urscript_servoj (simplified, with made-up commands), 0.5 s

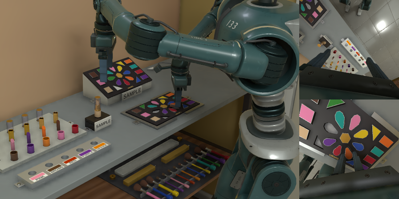R joints 18 84 -57 132 -123 66 46, 253 -328 872, 1 0 -100, 13 -99 0, 23. L joints 102 14 -92 82 -78 92 -112, 481 17 1125, 0 0 -100, 0 100 0, 110. Torso joints 478. Base. Camera 283 1395 1672, 4 -91 -42, -100 -6 3
right: servoj([0.3116, 1.4644, -0.9978, 2.3064, -2.1456, 1.1548, 0.8003])
right: rq_move(203)
left: servoj([1.7832, 0.2502, -1.6110, 1.4313, -1.3691, 1.6116, -1.9592])
left: rq_move(0)
set_torso([0.478])
set_base([0.000, 0.000, 0.0000])

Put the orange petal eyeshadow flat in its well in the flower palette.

right: servoj([0.3021, 1.4573, -1.0051, 2.2960, -2.1612, 1.1440, 0.8036])
right: rq_move(209)
